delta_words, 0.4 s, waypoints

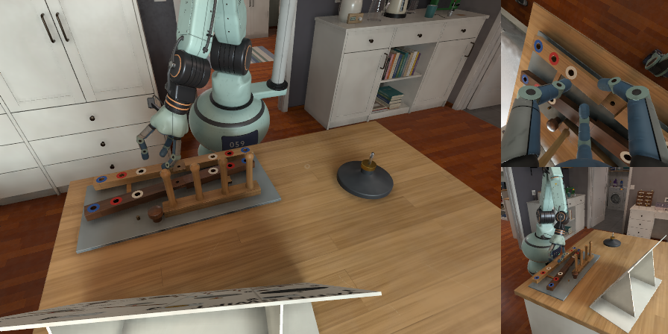R -251 445 596, -44 89 -15, 83 46 30, 47, tips 0 -31 147, 27 16 146, -27 15 147. Base. Camera 515, 0 63 78, 100 0 0

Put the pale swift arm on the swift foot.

R right 1 down 32 away 2 tipaway 0i500500500m500500500
